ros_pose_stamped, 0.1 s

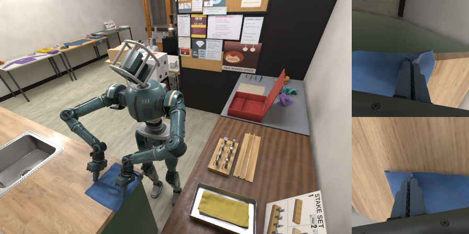R 485 -173 96, 53 -7 -84, -84 12 -54, 2. L 512 50 95, 52 -9 -85, 84 -11 53, 3. Base. Camera 847 563 1005, -73 -32 -61, -35 93 -7
right_pose: {position: {x: 0.4854, y: -0.1729, z: 0.0957}, orientation: {x: -0.631, y: 0.724, z: -0.211, w: 0.185}}
right_gripper: {position: 0.0024}
left_pose: {position: {x: 0.5120, y: 0.0501, z: 0.0947}, orientation: {x: 0.725, y: 0.630, z: 0.176, w: 0.213}}
left_gripper: {position: 0.0026}
base: {forward: 0.0000, left: 0.0000, turn_left: 0.000}

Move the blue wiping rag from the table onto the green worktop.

right_pose: {position: {x: 0.4857, y: -0.1729, z: 0.0960}, orientation: {x: -0.631, y: 0.723, z: -0.211, w: 0.185}}
right_gripper: {position: 0.0000}
left_pose: {position: {x: 0.5119, y: 0.0501, z: 0.0947}, orientation: {x: 0.725, y: 0.629, z: 0.179, w: 0.215}}
left_gripper: {position: 0.0038}
